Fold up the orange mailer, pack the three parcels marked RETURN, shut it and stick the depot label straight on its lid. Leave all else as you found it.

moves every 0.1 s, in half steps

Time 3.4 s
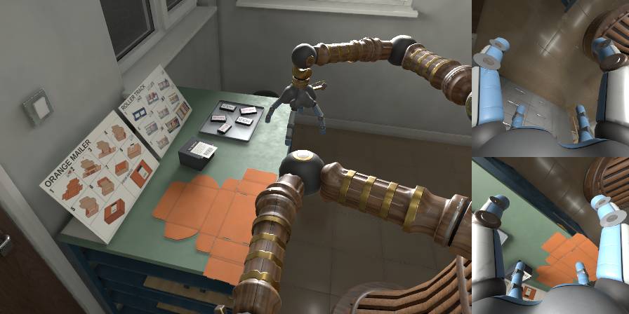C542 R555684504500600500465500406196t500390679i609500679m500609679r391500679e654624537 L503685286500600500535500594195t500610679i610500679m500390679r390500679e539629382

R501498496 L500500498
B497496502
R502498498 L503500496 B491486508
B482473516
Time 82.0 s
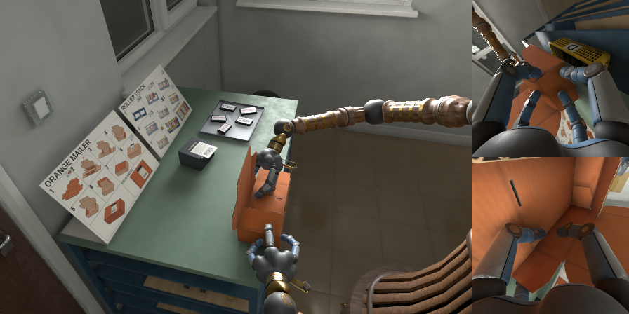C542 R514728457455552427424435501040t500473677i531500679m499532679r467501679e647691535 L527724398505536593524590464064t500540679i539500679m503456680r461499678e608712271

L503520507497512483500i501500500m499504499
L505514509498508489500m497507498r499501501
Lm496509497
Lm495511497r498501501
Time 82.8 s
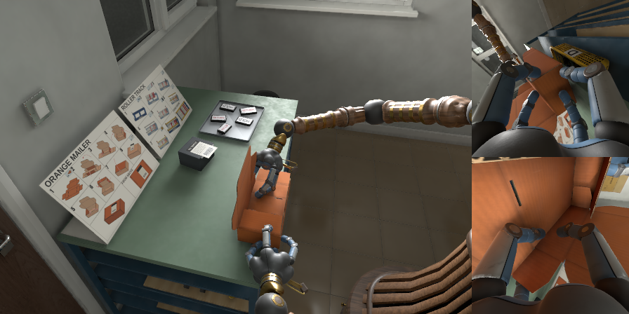C542 R514728457455552427424435501040t500473677i531500679m499532679r467501679e647691534 L527725398510536593527589463066t500540679i539500679m504454680r460502678e604710273

R505512493498502510500e513518494 L509496506498492510500m492516495
R505512493498500510500 L511490504497484518500m491517494
R505514495498500510500 L512488500497482520500m493517494r500496501
L511488494497480518500m495515495r501495500e544512481
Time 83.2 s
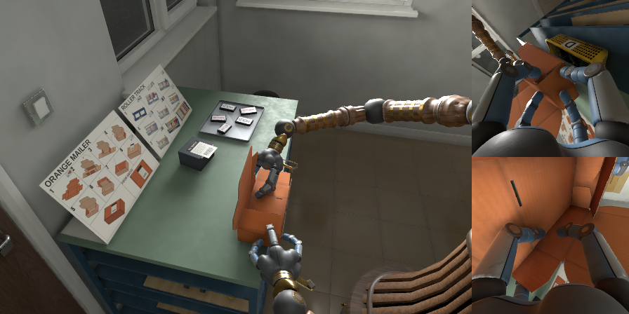C542 R514728457454551427425434500040t500472677i531500679m499532679r467501679e647690535 L528723398494538592520591464059t500540679i540500679m496462678r458500680e612713270

R503514494 L510492491496476513500m498513496
L508494489494476513500r502499499
L508494489494476513500m500507498r502501499
L506494491496480510500m501504498r501502499
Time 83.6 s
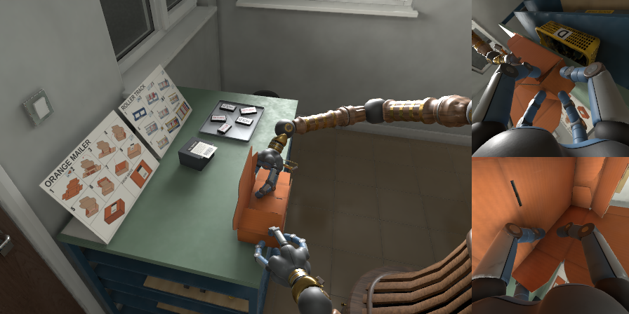C542 R514728457454551427425434500040t500472677i531500679m499532679r467501679e647690535 L529722396474539588517592464052t500540679i540500679m494469676r460499679e623716267

L503496494497488506500m502502499
Lm502499500
Lm503496502
Lm504495502
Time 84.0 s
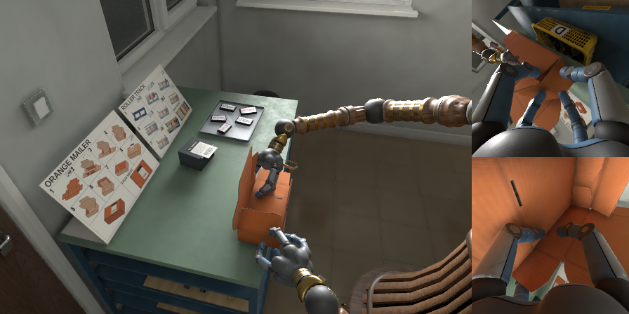C542 R514728457454551427425434500040t500472677i531500679m499532679r467501679e647690535 L529721396470540587517592464052t500540679i540500679m496468676r460500679e626718267

Lm505494503
Lm505494502
L500500498m504494502
Lm503494501
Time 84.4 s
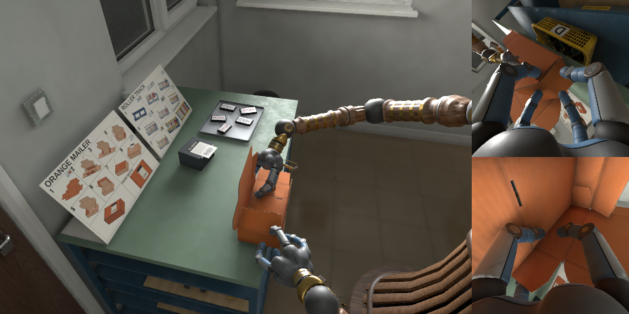C542 R514728457454551427425434500040t500472677i531500679m499532679r467501679e647690535 L529721395470540587517592464059t500540679i541500679m501462678r460500679e626717267

Li498500500m502495501
hold
Lm500498501
L500500502500502500500
L499502508502512500500m499500500
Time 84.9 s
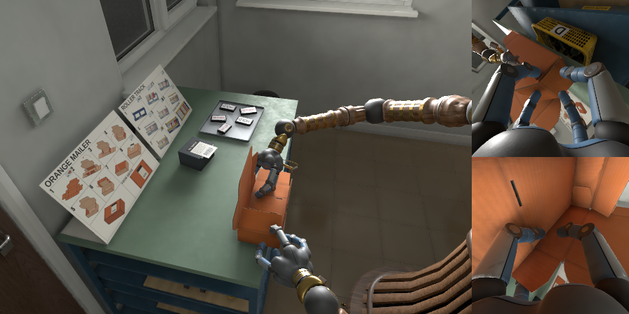C542 R514728457454551427425434500040t500472677i531500679m499532679r467501679e647690535 L529721395470540587517592464062t500540679i540500679m502458679r460500679e625717267

L495502515504522499500
L493504517502524490500i498500499m499501500
L495506517497522483500m500501500
L498508514493520479500e428462506
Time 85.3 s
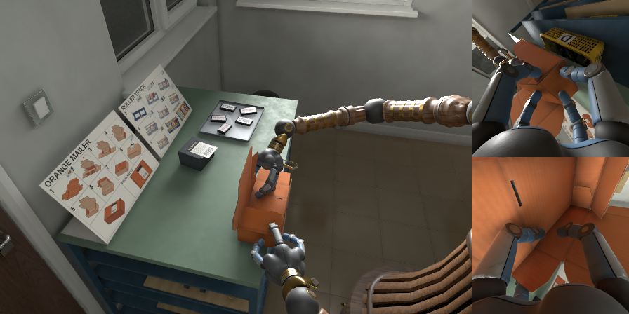C542 R514728457454551427425434500040t500472677i531500679m499532679r467501679e647690535 L528722398488540591517591462062t500540679i538501678m500459679r460500679e614712267

L498512512492516476500e434462507
L497516508493512479500i500499501m500501500e447472511
L499518506497510481500i500499501m498502500
L501514506498508489500r500500501
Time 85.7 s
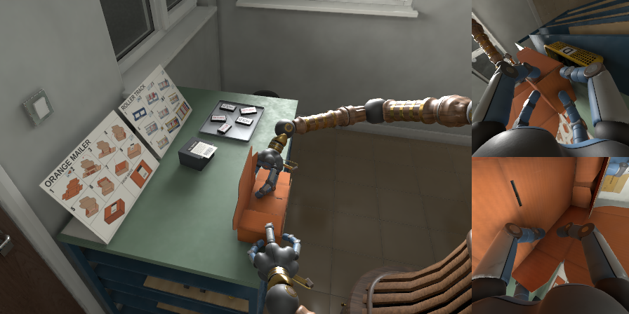C542 R514728457454551427425434500040t500472677i531500679m499532679r466501679e647690535 L528724399502544590525587457063t500540679i540499679m503457679r460500678e604707269

Li499501500m495505500
Li498501499m494506499
Lm494507498r499501502
Li498501499m493508498
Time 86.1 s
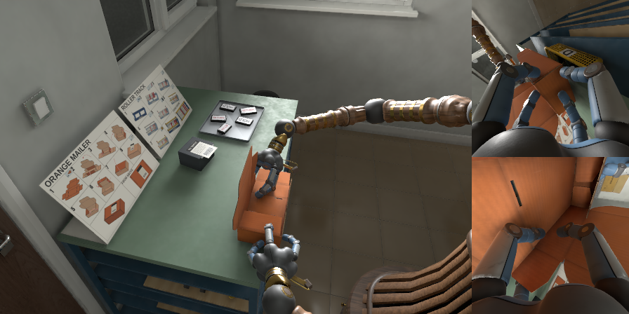C542 R514728457454551427425434500040t500472677i531500679m499532679r466501679e647690535 L528725399505544590527586456064t500540679i540499679m503456680r461499678e603706269

R501510494 Lm492509498
R499498496 L505508509i498502499m492509497r499501502
R497486508499500508500 Lm491510497
R503484545501494504500 Lr498502502
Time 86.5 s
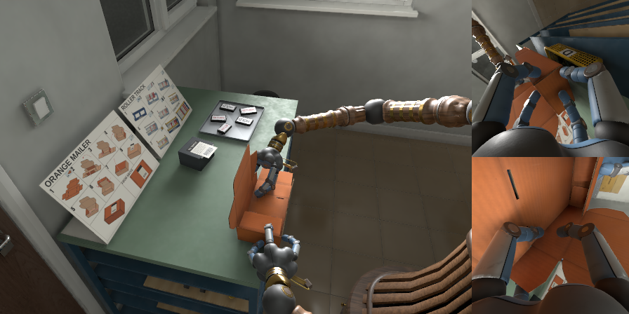C542 R514727457454550427426433500044t500469678i531500679m500532679r468500679e647690535 L528725399505544590526586456063t500540679i540501679m502457680r460500679e603706269

R512488583504486501500e502482512 Li499500500m491510497
R519492603506482499500i502500500m500501500r499500500e497472516 Li500499500m491511496
R523494605507482497500t500504500i496500500m500496500r504500500e492470513
R527494604507482495500t500509500i491500500m500490500r509500500e487466514 Lm491512496r500500501
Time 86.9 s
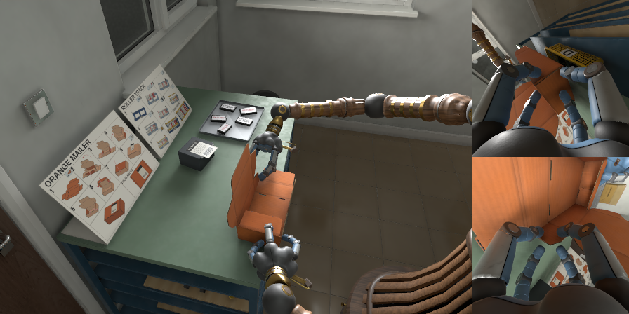C542 R518725480464554424426434487042t500469679i530500679m500531679r469500679e648685538 L528725399505544590526586456063t500540679i539501679m501458680r459501679e603706269

R540490586503480492500t500512500i488500500m500488500r512500500e491466515 Li501499500
R568478544498482486500t500512500i488500500m500488500r512500500e507472519 Lm491512495
R578466495495486481500t500505497i492500496m500492496r508500496e521480520 Lm491513495r501499501
R554456446496490487500t500501500i499500500m500498500r502500500e512486512
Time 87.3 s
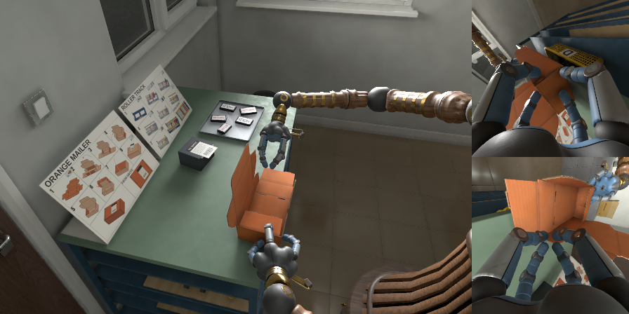C542 R531720487477556420423439480018t500481678i518500678m500519679r481500679e651680543 L528725399505544590526586456062t500540679i540500679m501458680r459501679e603706269

R523454413t500502499i496500498m500496498r504500498e495490503 Lm491513495r501499500
R503460397500498498500t500512495i484500492m500484492r516500492e482490497 Lm491514495r501498500
R494468393t500521488i470500481m500470481r529500481e471492491 Lr502498500
R486482392t500499502i503500503m500503503r497500503e462498483 Lm491514494r502498500
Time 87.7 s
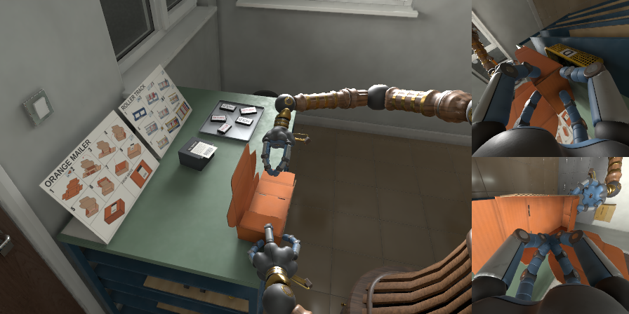C542 R532711464480556420422441478002t500488675i510499674m500510674r490499674e649678543 L528725399505544590526586456062t500540679i540500679m500458679r459501679e603706269

R481496393500500500500t500496503i504501503m500504503r496500503 Lm491515494
R480502393t500494503i507501504m500507504r493501504
R480504393500500500500t500498501m500504502r496500502e446502471 Lm491515494
R480506393t500499501e443496468 Li499500500r503497499
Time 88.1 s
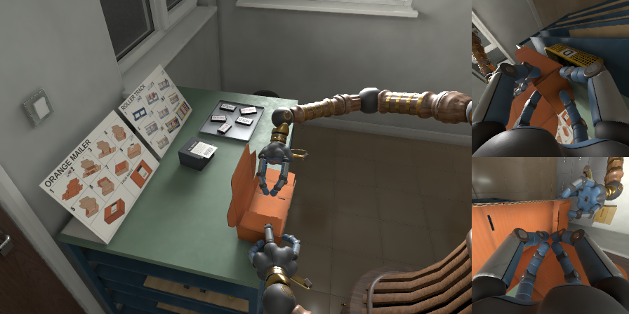C542 R527712440481557420422442478014t500483678i516500678m500516679r484500678e639678537 L528725399505544590526586456062t500540679i540500679m500458679r459501679e603706269

R480504393i501500501r499500501e441496464 Lm491516494
R480504393502502500500
R481504408 Li499499500
R491502448 Lm491516493
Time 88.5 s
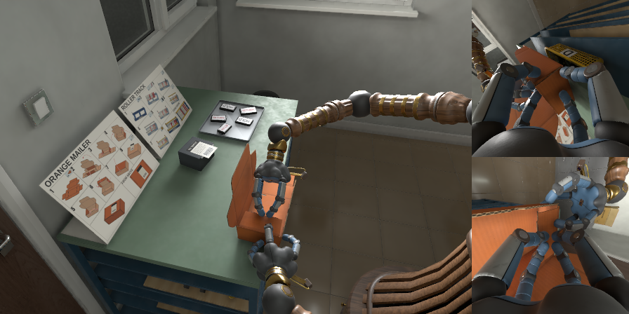C542 R523713419481558421422442477014t500483679i517500679m500517679r483500679e626677530 L528725399506544590526586456062t500540679i540500679m500459679r459501679e603706269

Lm490517493r504496499
hold
hold
Lm491517493
Lm491518493r505495499
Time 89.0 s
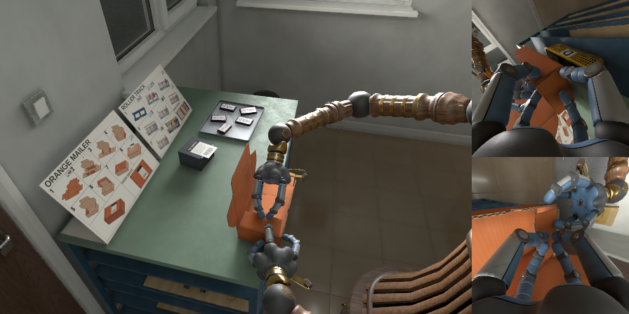C542 R523713418480557421422442478014t500483679i517500679m500517679r483500679e626677529 L528725399506544590526586456062t500540679i540500679m500459679r459501679e603706269

R500500502
R499500504 Li499499500r506495499
hold
R502500502 Lm490519493
Lr506494499
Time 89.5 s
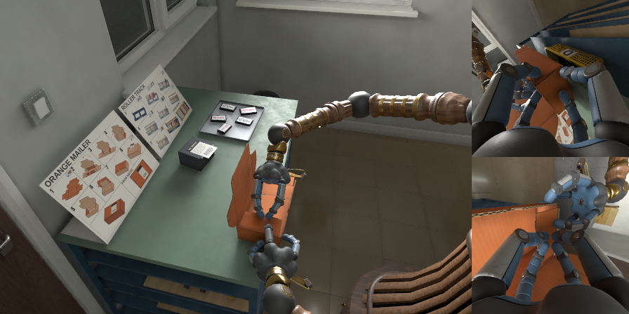C542 R522713419480557421422442478014t500483679i517500679m500517679r483500679e626678529 L528725399505544590526586456062t500540679i540500679m500459679r459501679e603706269

Lr507494499
R504506501500504500500 Li498500500
R505520497500510500500e510508504 Lm490520493
R505530495500510500500e510512502
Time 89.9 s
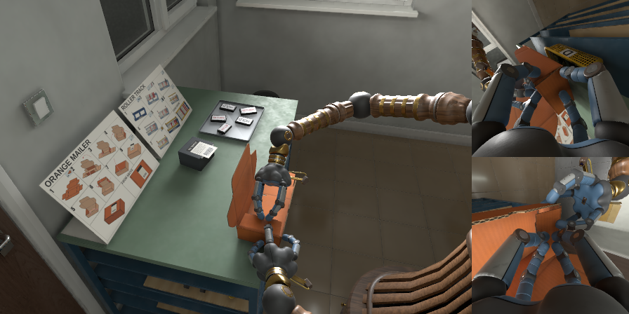C542 R523716418477557422421442481013t500484678i517500679m500517679r483500679e627678529 L528725399505544590526586456060t500540679i540500679m500460679r459501679e603706269

R501534496e503516494
R499534494e498518488 Lm491518492r507494498
R498532488t500498501e494518485 Li498500499
R498530486e494516485 Lr508495498
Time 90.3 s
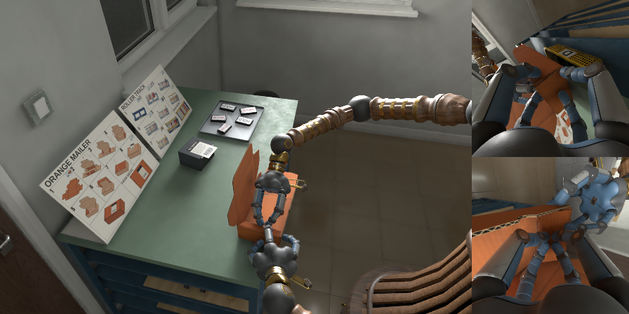C542 R522723417476557422420442482013t500484678i517500679m500517679r484500679e627682528 L528725399505545589527586456058t500540679i539500679m499462679r460499679e603706269

R498526488t500498501e494514487
R500520490t500498501e494510487 L501502504505506497500m492515493
R499516492 L497496504513514492500m492514493
R497512491t500501500 L495494505518518491500i500499500
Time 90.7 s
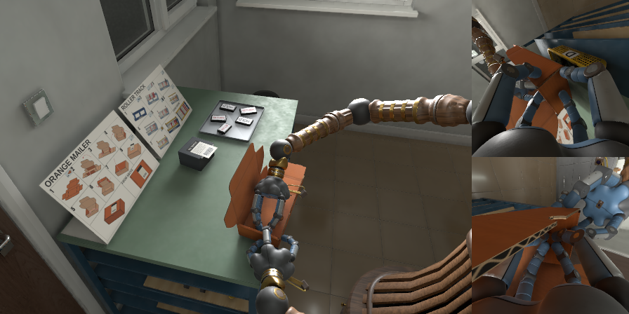C542 R521728414476557422420442482015t500482679i517500679m501516679r484500679e627684526 L527725399512540591527587458054t500540679i539501679m497466677r459500679e602706271

R497510491m499500500 L497492506515516494500m495509495
R500508488 L501492508512510498500m495508495
R501506484m499502501 L504492511m495507496
R499506480m499504502 Lt500498499m495506496r508491498
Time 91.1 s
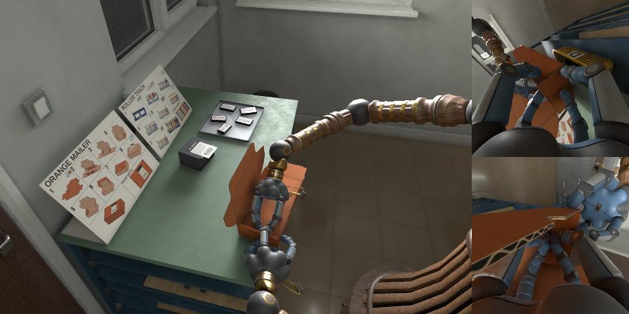C542 R521728413475557422421442482010t500484679i515499677m499513677r485501678e626684525 L526724399517535592526588461056t500542679i540501679m497467677r460504679e600708274

R497506479m500505503r497498501 L508494513t500497499m496504497r508490498
R498506477t500499500i503501502m500506504 L510496516t500496499m497503498r509488498
R498506475i504502502 Lt500495499i499497500m497502499
R500506476i505503503m501508505 Lm498501499r509487498
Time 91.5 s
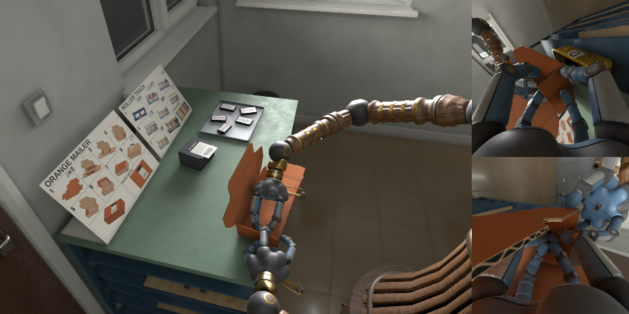C542 R520728412475557422421442483009t500483679i514498677m498512676r483499678e625684524 L526724399516536592526588461056t500542679i540501679m497466677r459504679e600708274

Rm502510506 Lt500495499m498500500r509486498
Ri507504504m502511506r498500502 Lm498499500
Ri507505505m503512507 Lt500496499i498497499m499498500r509485498
Ri508505505m503513507 Lr509485498
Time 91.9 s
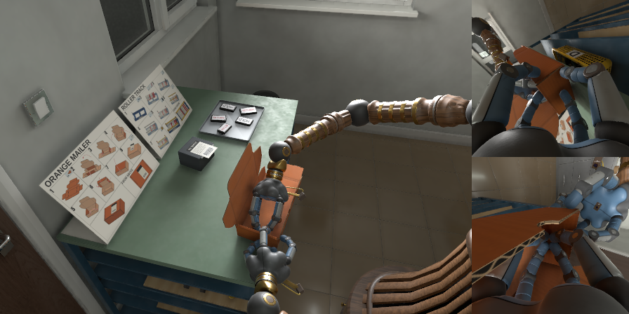C542 R520728412475557422421442483010t500483679i513498677m498512676r483500679e625684524 L526724398516535592526588462057t500540679i540499679m498464677r460503679e601708274

Ri509506505m504514507 Lm500498501r509484498
Ri510506505m504515507 Lm500498501
Ri511506505m505516507r499500500 Lr510483498
Ri512506506m505517508r501501500 Li498500499m500499501
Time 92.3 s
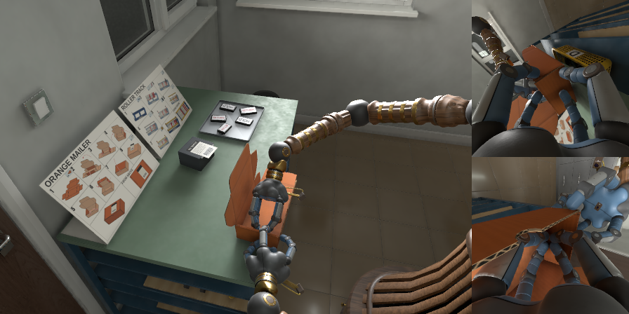C542 R520728412475557422420442483011t500483679i513499677m498513677r482499680e625684524 L526724398515535592527588462059t500538679i541498679m499460679r460502678e601708274

R503504480i513506506r501501499 Lt500498499i497500499r509483498
R502502478m506517508 Lt500499499i497501499m501501500r509482498
R502502476i514506506m506518508r501500499 L513494520504508499500
R500502474i515506507m507519508 Lt500501500m501501499
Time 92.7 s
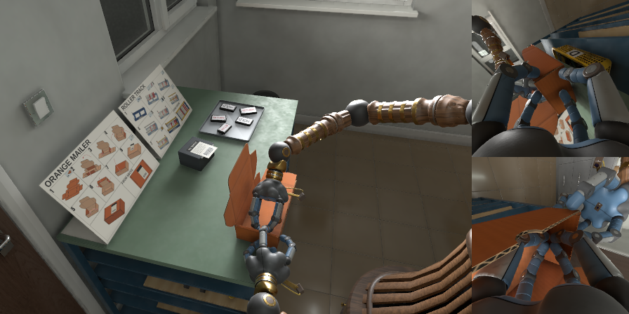C542 R519728411475557422420442483011t500483679i513500677m498514677r483500679e625684524 L525724398515535592528588462058t500537678i541499679m500459679r461502678e601708274

R500502474 Lt500502501i496501499m500502499r508481498
Ri516506507m507520508 Lt500503501
Ri516506507m507520508 Li496501498r507480498
Ri516505507 Li496501498m499503499
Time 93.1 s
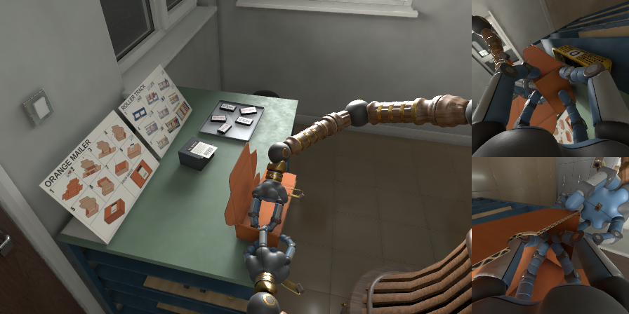C542 R519728411475557422420442483014t500483679i515502678m500516678r483500679e624684523 L525724398515535592528588462061t500539678i540499679m501458679r461501678e601708274

Ri516504507m506519508 L515498521t500502501
Ri517503507 Li496501499m498504498r507481498
R503508482 L515504521r506481498
R503514484i517502507m505519508 L513510518i496501499m498505498
R503518484e490506488 L513512518m498506498
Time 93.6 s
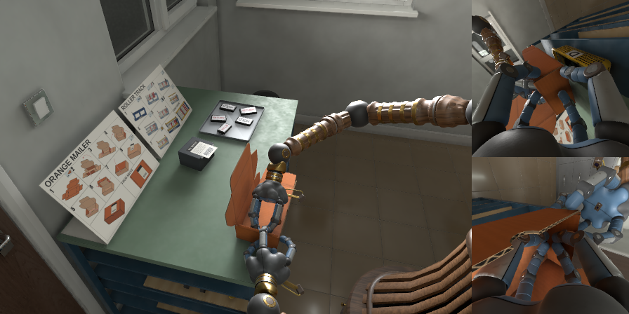C542 R519729411475557422420442483014t500483679i516502679m501517678r483500679e624685523 L526725398515535592528588462063t500541679i540500679m501458679r461500678e601709274

R503518484i516501506 L511512518t500499499
R503514482i515500506m503518507 Lm497509498r505484499e486500514
R503512482i514499506m503517507 Lt500499500m497511498r504486500
Rr498497501 Li498501500m496513497r504487500
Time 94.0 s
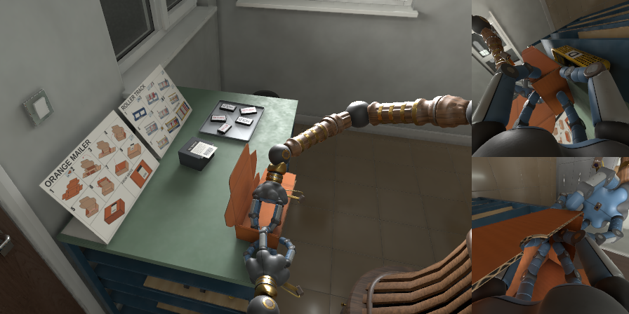C542 R519730411475557422421442483014t500485678i518503680m502518680r485502678e625685523 L525726398515534593528589463066t500540679i538500678m502454680r462496678e601709274

Ri514498505m502516506 L513504518m496514496r503488500
Ri513498505r497496501 Li499501500m496515496r503489501
R503510484t500497501i512498505m501515506r497495502 L510504516m496516496r502489501
R502510488r496495502 L506502513m495517495r502490501
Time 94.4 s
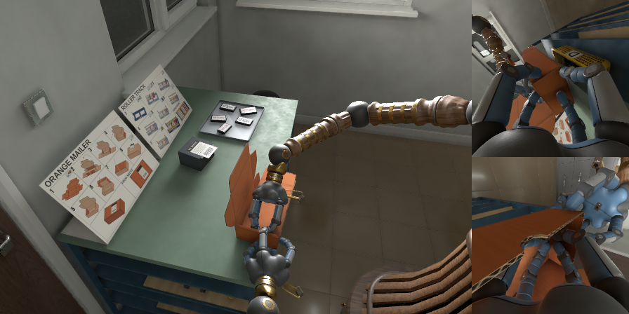C542 R519730411475557422421442483014t500485678i520501680m502519680r485502678e625685523 L525726397516534593527589463066t500540679i538501679m501454681r463496678e601709274

R501510492t500497502i511498504m500514506 L505502509m495518494r501491501
R503510494t500496502i510499504r495494502 L503498507499506504500i500500499m495519494r501492501
Ri509499503m499513505r495493502 L501490504497502518500i500499500m495520493r500493501
Ri506500502 L503480505495498530500m495520493
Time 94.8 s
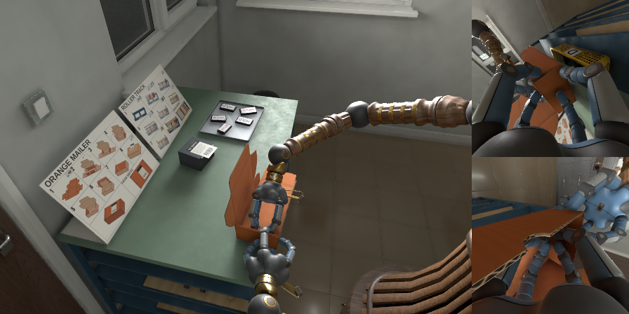C542 R520730411475557422421441482014t500485678i522499681m502519680r486503678e625686523 L525725397512537592519590461061t500540679i539502679m499459680r463496679e601708274

Rt500495503i505500502m498512505r494492503 L504474501495496532500m495519492r499494500e509492481
Rt500494503i504501501r493492502 L502474498492496525500i500498500r499495500
Ri502501501m497511504r493491502 L500480500483494505500m500507497r499496500
Rt500493503i501501501m498510504r493491502 L500484498476492488500m503491504r499498500
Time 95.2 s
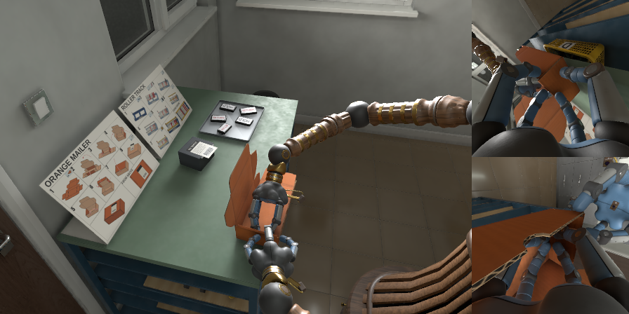C542 R520730411475557422421441482015t500485678i522499681m500520681r486502677e625686523 L525721397504547588512587453045t500540679i540501679m496475673r461490680e601704268

Ri500501501m498509504 L498486498473492479500m504486506r499507500
Ri499502500m499508503r491490503 L498486498473492479500i498497499m503487505r499510499
Rt500492504i498502500r491490504 L500486498471492479500m502492502
Ri498502499m499507502 L500486498471492479500i497496499
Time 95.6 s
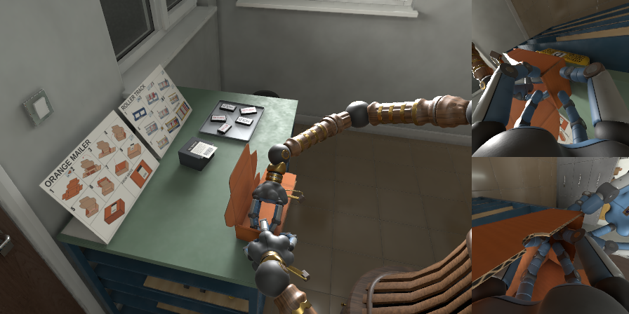C542 R519730411475557422421441482016t500485678i521499681m500520680r486502677e624685523 L525719396507562578526574438058t500540679i541500679m500462679r461499679e590690266

Rt500492504i498502499m499506502r490490504 L498488498473492479500e442428508
Rt500492504i498502499r490490504 L498488498473492477500i500501500
Rt500491504i498500499m501504502r490490504 L500488498471492477500
Ri498499499r490490504 L500488500471492481500
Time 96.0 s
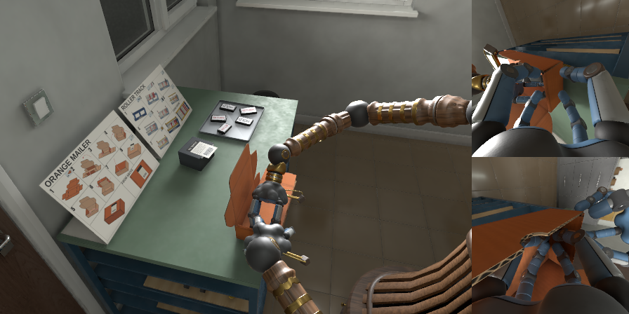C542 R519730411475558422421442482017t500484678i518501680m499520680r485501678e624685523 L524717395515577562543551426060t500540679i539499678m500460679r460499679e578675268

Rm501503502 L493488503469494489500
Rm502502501 L487488504468496497500
Rt500491504r489490503 L481490507467498505500e446424546
Rm502502501r489490504 L478490510466500508500e447420552
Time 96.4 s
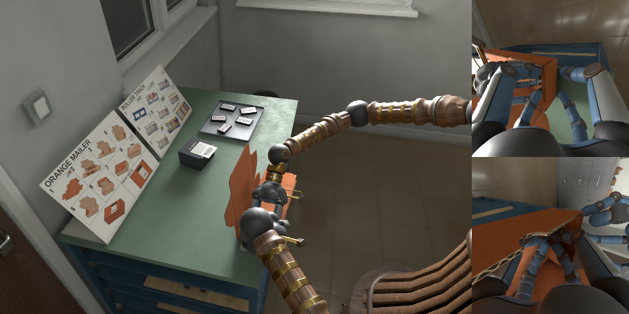C542 R519730411475558422421442482016t500484679i517500679m499520680r485500678e624685523 L521715396515590542546531417060t500540679i539499678m500460679r460499679e567660276

Rm502501501 L478488512465500512500
Rm503500500 L478488510467500513500
Rt500491504 L487494506481500507500
Rm503500500 L496498501493500503500
